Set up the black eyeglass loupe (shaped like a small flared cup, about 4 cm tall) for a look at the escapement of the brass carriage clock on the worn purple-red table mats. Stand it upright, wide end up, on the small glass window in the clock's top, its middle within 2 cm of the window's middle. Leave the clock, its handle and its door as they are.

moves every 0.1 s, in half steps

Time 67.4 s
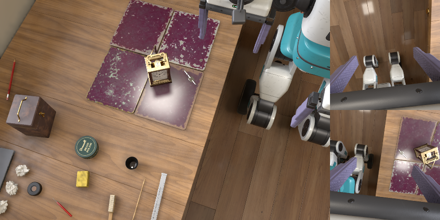C569 R535669361500600500406500534128e528621433 L585672301500600500406500533128e656621321

hold
R497500500
R490500497496504499500
R473500492491508498500
R453502490487512498500
R434506488482518497500
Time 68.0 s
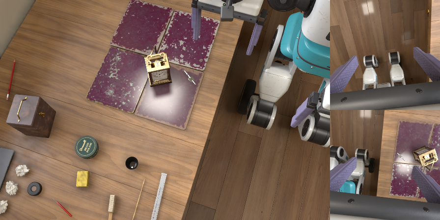C569 R530669360501600494408504539128e526625435 L585672301500600500406500533128e656621321

R418510486479522494500
R405518484478526493500e467560520
R392532481478528493500
R383548480478530493500
R382566474480530493500e457592498
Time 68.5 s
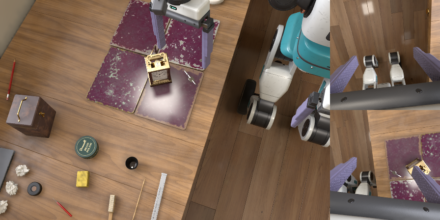C569 R503676355505596473421520558128e516643440 L585672301500600500406500533128e656621321

R387582468485528494500e456598485
R394598458489526494500e458596469
R407610448495522496500e462592454
R423616435500518500500e465584436
R437614423504514505500e472576427 Le498500499
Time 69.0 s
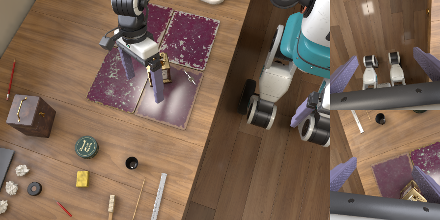C569 R476703342504593464437530571128e505669429 L585672301500600500406500533128e656621321

R453606415506508509500e478566419
R468590409508502513500e484548411
R478580409510500517500e491536411
R484560411509498522500e498526416
R489542417509496522500e503516422
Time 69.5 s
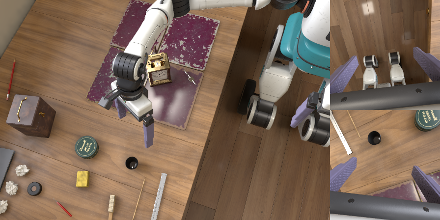C569 R468727319492596472435517574128e501682405 L585672301500600500406500533128e656621320

R493528425506494522500e504506431
R493516435504494521500e506502442
R496506449504496518500e506498455
R496500462504498515500e506498465
R498500476502498511500e503494482
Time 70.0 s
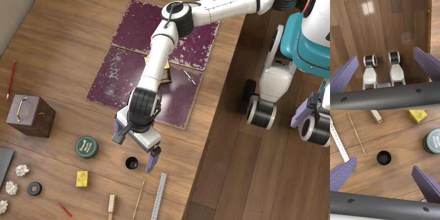C569 R467731303477594476431501572128e503683389 L585672301500600500406500533128e656621321

Re501498496
hold
hold
R496516495498500499460
R492534491498500499460
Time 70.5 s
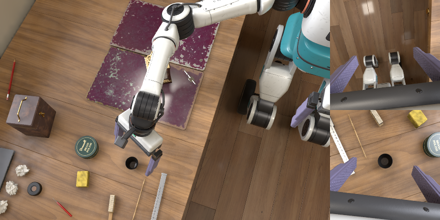C569 R466733301475594476430500572128e503683388 L585671301500600500406500533128e656621321

R488550489500498500460
R487554488
R487546490500500500460
R492530494500500500460
R497514498500500500477
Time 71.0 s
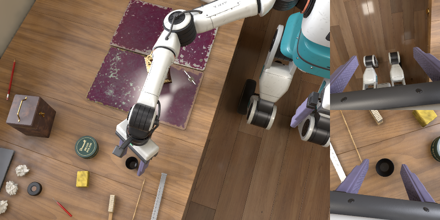C569 R463745299476594476430500571063e504687386 L585672301500600500406500533128e656621321

hold
hold
R500500500499500502474
hold
hold
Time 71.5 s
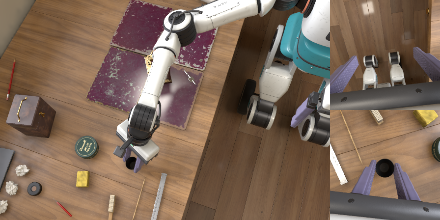C569 R463745298475594475430500571041e504687386 L585672301500600500406500533128e656621321

hold
R500496500500500500493
R500476500500500500504
R500450503
R503424510
R504406518
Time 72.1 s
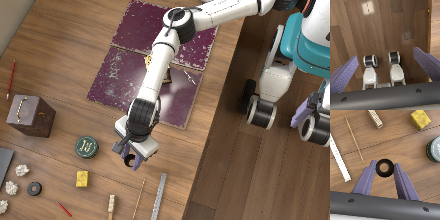C569 R463735299475594475430500571040e504684387 L585672301500600500406500533128e656621321

R509402534
R514410551501502498500
R519424569
R522440581
R526460592
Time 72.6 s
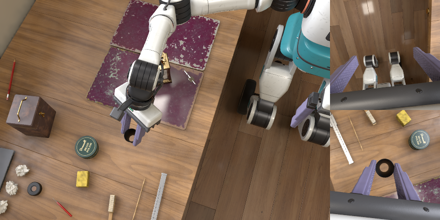C569 R467712315475594475430500572041e501677399 L585672301500600500406500533128e656622320

R529476599
R528490603
R528498603
R529502604
R529504604
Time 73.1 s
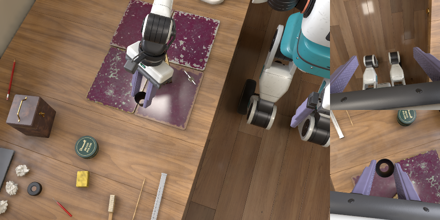C569 R475709342475594475430500572041e504671428 L585672301500600500406500533128e656622320

R529504604
R531504603e557476605
R531502603e564484598
R527502598e569488589
R522502581e560492567
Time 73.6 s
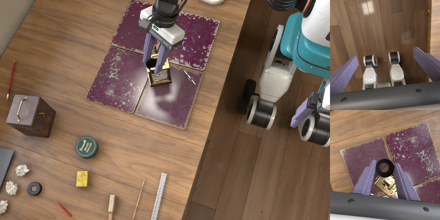C569 R483710370475594475430501572041e521665456 L585672301500600500406500533128e656621320

R517502558e545498546
R507502530
R501500508
R500500500
hold
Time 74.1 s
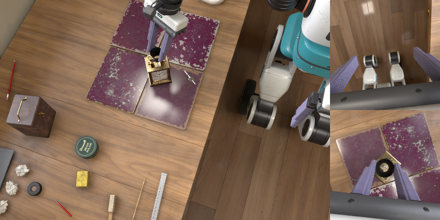C569 R485710378476594476430501572041e527665463 L585672301500600500406500533128e656621320

R500502500
R497516500
R496528502
R496528502
R497520500
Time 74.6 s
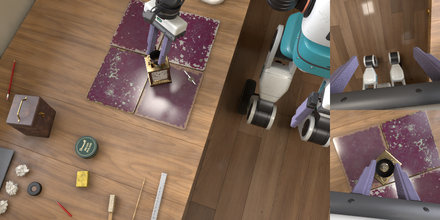C569 R484715378476594476430501572041e528665463 L585672301500600500406500533128e656621320

R500514500
R500512500
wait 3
R500502500500500500521
hold
hold
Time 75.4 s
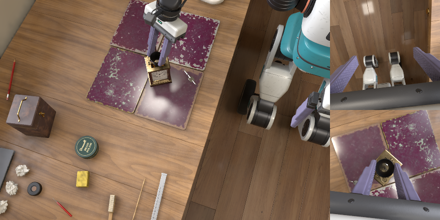C569 R484717378476594476430501572041e528665464 L585672301500600500406500533128e656621320

hold
hold
hold
R502490504
R507474508
